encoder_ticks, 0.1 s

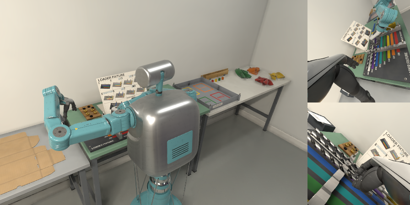R joints 82 -3 -95 100 26 -101 100, 460 97 47, 19 0 -98, 98 0 19, 6, tips 15 37 124, 24 58 125, 6 58 125. L joints 91 95 -62 109 115 -76 -29, 400 418 228, 0 0 -100, -71 71 0, 96, tips 15 12 123, 21 -106 124, 4 -106 125. Torso joints 273. Base. Camera -765 658 970, 69 -51 -50, -57 -82 5
2985,2009,973,3187,2343,903,3187,6,15,37,124,24,58,125,6,58,125,3080,3130,1346,3284,3362,1181,1714,96,15,12,123,21,-106,124,4,-106,125,273,0,0,2048

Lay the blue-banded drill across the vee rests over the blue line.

2983,2018,971,3199,2340,902,3189,0,17,54,117,23,50,122,5,50,121,3080,3130,1346,3285,3362,1181,1714,96,15,12,123,21,-106,124,4,-106,125,274,0,0,2048
